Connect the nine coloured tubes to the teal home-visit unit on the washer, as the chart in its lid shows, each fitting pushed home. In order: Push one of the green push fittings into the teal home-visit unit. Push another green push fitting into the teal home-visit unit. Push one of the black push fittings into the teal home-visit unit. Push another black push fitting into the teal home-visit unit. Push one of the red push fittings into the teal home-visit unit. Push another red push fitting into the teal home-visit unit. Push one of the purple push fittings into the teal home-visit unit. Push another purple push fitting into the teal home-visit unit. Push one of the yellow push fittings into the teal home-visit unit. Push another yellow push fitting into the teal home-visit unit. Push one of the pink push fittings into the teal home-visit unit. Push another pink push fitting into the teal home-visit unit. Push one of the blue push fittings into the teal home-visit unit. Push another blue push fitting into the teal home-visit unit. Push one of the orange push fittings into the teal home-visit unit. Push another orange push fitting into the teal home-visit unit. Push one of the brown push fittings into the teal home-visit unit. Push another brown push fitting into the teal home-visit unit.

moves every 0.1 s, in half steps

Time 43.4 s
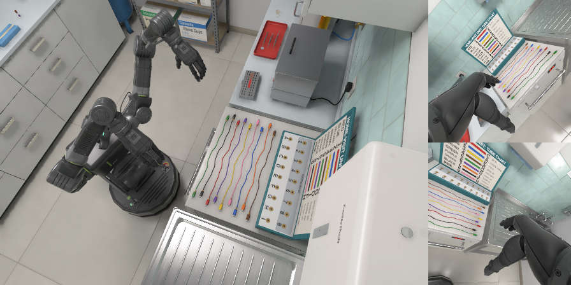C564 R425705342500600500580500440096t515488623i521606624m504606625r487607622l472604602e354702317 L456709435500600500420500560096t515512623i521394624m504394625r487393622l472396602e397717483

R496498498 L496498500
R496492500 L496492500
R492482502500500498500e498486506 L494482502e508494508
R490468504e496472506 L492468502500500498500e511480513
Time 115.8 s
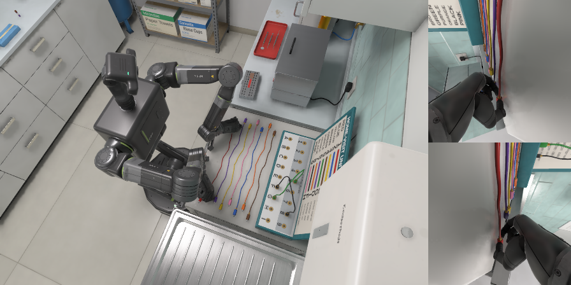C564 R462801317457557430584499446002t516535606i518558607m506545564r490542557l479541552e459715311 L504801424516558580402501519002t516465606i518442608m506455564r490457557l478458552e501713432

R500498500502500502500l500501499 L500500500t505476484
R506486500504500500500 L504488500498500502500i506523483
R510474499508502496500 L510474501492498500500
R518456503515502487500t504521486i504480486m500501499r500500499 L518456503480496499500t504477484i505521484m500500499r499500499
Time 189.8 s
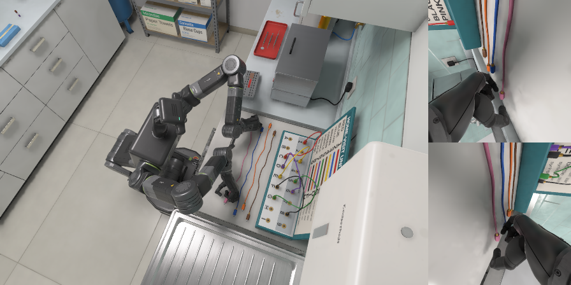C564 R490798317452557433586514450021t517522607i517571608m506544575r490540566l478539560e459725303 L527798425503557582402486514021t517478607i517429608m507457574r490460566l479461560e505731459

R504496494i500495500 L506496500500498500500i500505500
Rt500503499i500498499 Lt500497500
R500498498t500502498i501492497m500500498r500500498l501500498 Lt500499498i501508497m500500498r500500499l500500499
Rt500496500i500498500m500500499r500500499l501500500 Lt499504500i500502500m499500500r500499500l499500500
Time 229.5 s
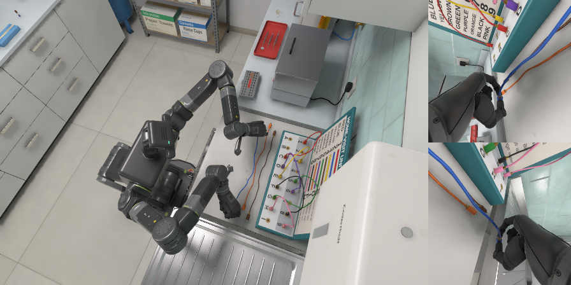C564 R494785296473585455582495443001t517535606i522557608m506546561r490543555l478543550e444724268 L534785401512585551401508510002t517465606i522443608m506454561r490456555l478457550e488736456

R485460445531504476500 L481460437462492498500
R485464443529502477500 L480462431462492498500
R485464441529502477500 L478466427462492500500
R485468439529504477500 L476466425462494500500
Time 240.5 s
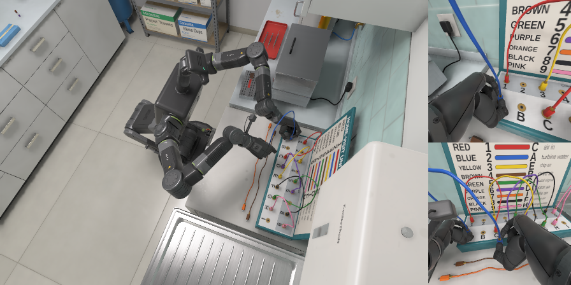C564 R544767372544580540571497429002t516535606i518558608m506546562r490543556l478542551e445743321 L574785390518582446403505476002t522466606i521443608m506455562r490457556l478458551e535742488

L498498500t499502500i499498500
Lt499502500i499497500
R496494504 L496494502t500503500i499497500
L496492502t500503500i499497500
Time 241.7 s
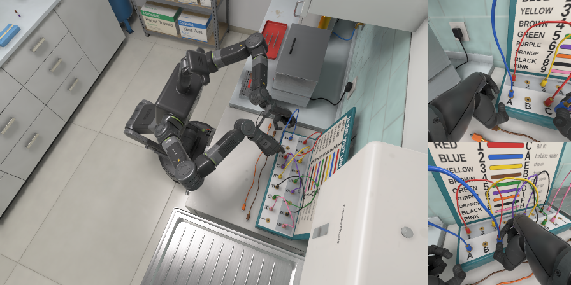C564 R557768373552580529552497414002t516535606i518558608m506546562r490543556l478542551e459737330 L564775400514582445402504480015t518474606i517433608m506456574r491461564l479462558e534737501

R550508505498538500500 L426464536496516500500r500499501l500500501e487480551
R554514503498536500500 L431470520496514502500r500499501l500500501e490486531
R562512501500534498500 L444468503498510500500
R568514499500526498500 L458474492498506500500l500499501
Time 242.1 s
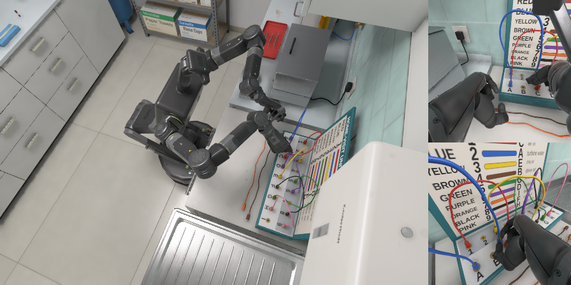C564 R569770373558580514528497404002t516535606i518558608m506546562r490543556l478542551e472735341 L551769404509580441401504489015t517474606i517432608m506456574r490460565l478462559e531732508

R570520496500516500500t501514493i503486491 L467482488
R566522495t502516491i504484489 L482490491
R556520495t502518489i504482487 L492494494
R542514494t504522486i505479485
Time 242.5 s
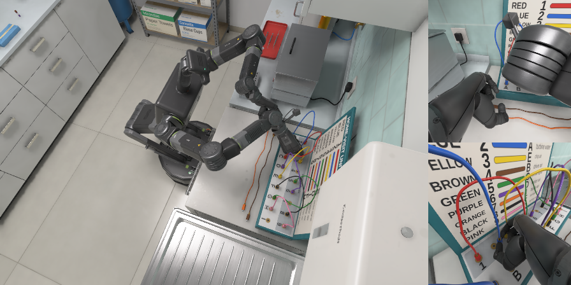C564 R582775372558581510521497402002t516535606i518558608m506546562r490543556l478542551e482739350 L547767402509580441401503490015t518474606i517432608m506456574r490460566l478461559e530731506

R528508497i505480486
R514504497t503517490i503483489m500500499r499501499l500501499
R504502500t503515492i503485491
Ri503486491r500500499
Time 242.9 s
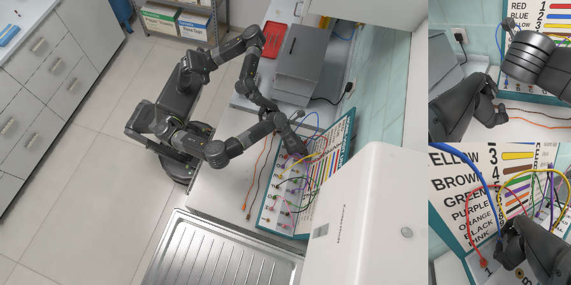C564 R586776371558581510521497402002t517535606i519558608m506546561r489544555l478543550e484741352 L547766402508580441401503490015t518474606i517432608m506456574r490460566l478461559e530731506

Rt502513494i502488493m500500501
R498498500l500499501
Rr500500501
hold
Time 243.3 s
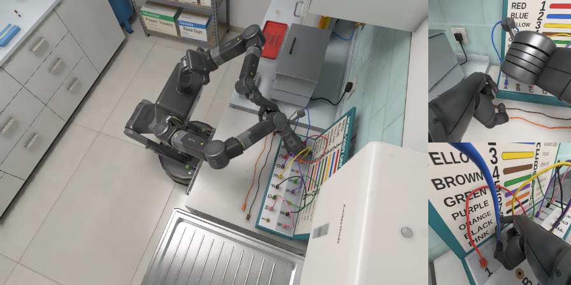C564 R586777371558581510522497402000t516536606i527556608m506546562r490543555l478542551e484741352 L547766402508580441401503490015t518474606i517432608m506456574r490460566l478461559e530731506

R498496500
hold
hold
L498498498
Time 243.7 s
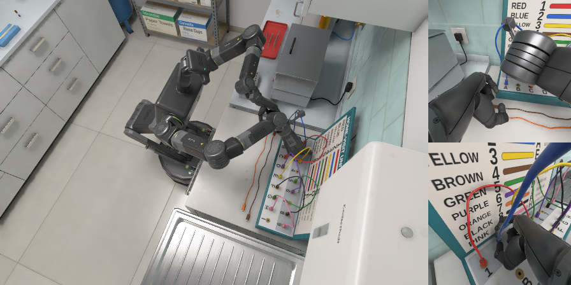C564 R586776371558581510522497402000t515537606i528556608m506546562r490543556l478542551e484741352 L547766402508580441401503490015t518474606i517432608m506456574r490460566l478461559e530731506

hold
hold
hold
R498498500
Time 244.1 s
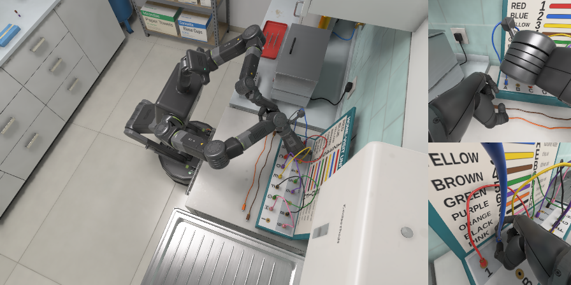C564 R586776371558580510522497402000t515537606i528556608m506546562r490543556l478542551e484741352 L547766402508580441401503490015t518474606i517432608m506456574r490460566l478461559e530731506

hold
R496504500
R496516500498500502500
R496522500
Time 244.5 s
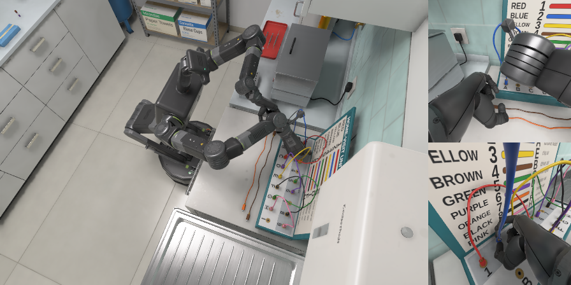C564 R586778371558581510522497402000t515537606i528556608m506546562r490543556l478542551e484741352 L547766402508580441401503490015t518474606i517432608m506456574r490460566l478461559e530731506

R496522500
R496518500t504514491i494488492l501500500
R498514500t504517490i494486491
R498512502t505519488i498481487
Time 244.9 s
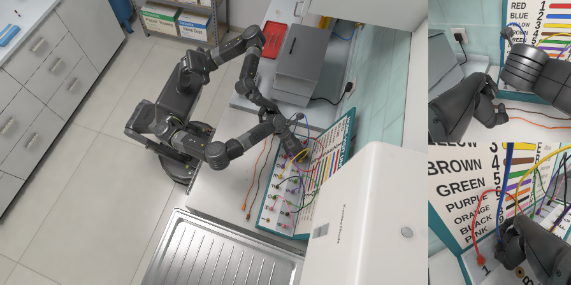C564 R586781371557581509522496402001t515536607i519558609m506546562r490543556l478542551e484742351 L547766402508580441401503490015t518474606i517432608m506456574r490460566l478461559e530731506

R498512502t505522485i504477483
R498514502t505525483i505475481
R498516502t506526481i506474479
R498518502
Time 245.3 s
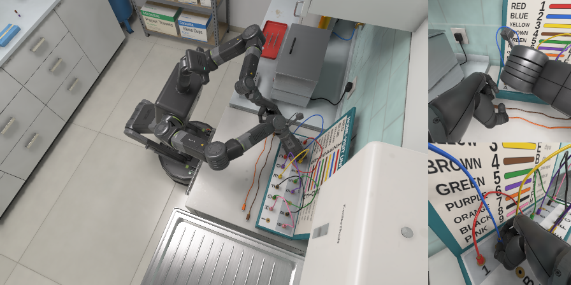C564 R586782371558581509522496403001t515536607i519558609m506546562r490543556l478542551e484743351 L547766402508580441401503490015t518474606i517432608m506456574r490460566l478461559e530731506

R498520502
hold
hold
hold
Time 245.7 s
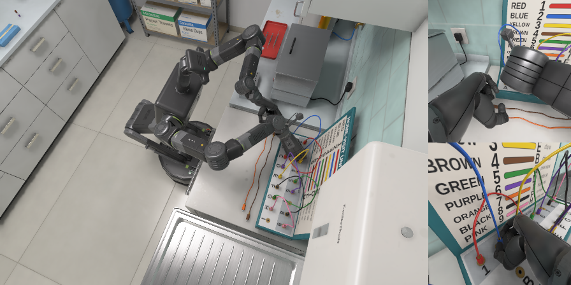C564 R586782371558581509522496403001t516536606i519558609m506546562r490543556l478542551e485743351 L547767402508580441401503490015t518474606i517432608m506456574r490460566l478461559e531731506

hold
hold
R498506502
R500494502
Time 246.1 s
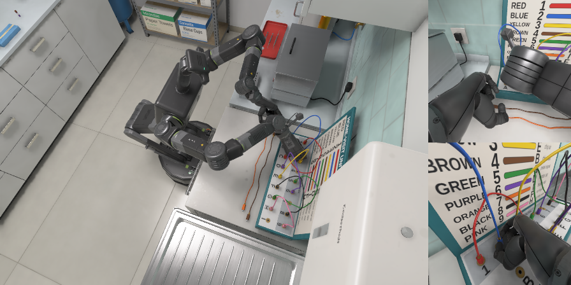C564 R586782371557581509522496403001t516536606i519558609m506546562r490543556l478542551e485743351 L547767402508580441401503490015t518474606i517432608m506456574r490460566l478461559e531731506

R502490504
R500490506
R498494506t504522485i505477483r500500499
R498500502t504518489i504480487m500500499r500501498l500501499
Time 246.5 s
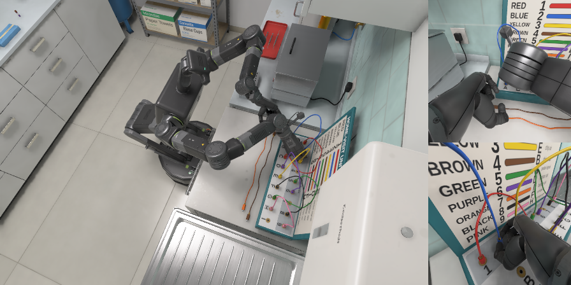C564 R586781372557581510522496402001t516536607i518558610m506546562r490543556l478542551e485742352 L547766402508580441401503490015t518474606i517432608m506456574r490460566l478461559e530731506

R498506500t503514492i503484490
R498508500t503513493i503485491r500500499
R498508500t503515492i503484490r500499500
R498510500t503518490i504482488m500500501r500499501l501499501
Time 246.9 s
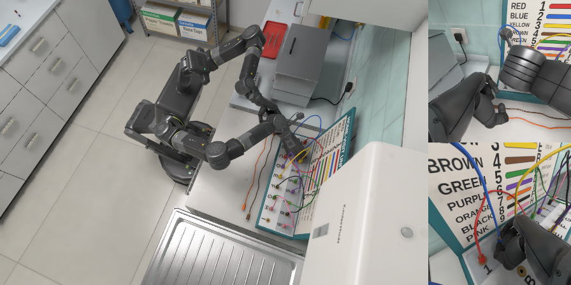C564 R586782372558581510522496402001t516535607i518558610m506546561r490544555l478543550e485743352 L547766402508580441401503490015t518474606i517432608m506456574r490460566l478461559e530731506

R498512500t504520488i505480486
R498514500500502500500t504522486i505478484
R498514500t504525484i506476482
R498514502t504527481i506475480
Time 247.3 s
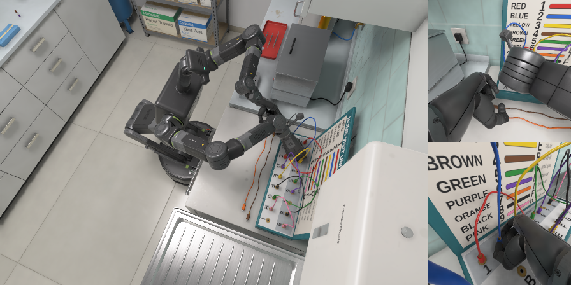C564 R586782372558581509521496402002t518535607i518558609m506546562r490543556l478542551e485743352 L547766402508580441401503490015t518474606i517432608m506456574r490460566l478461559e530731506

hold
L498498500
hold
hold
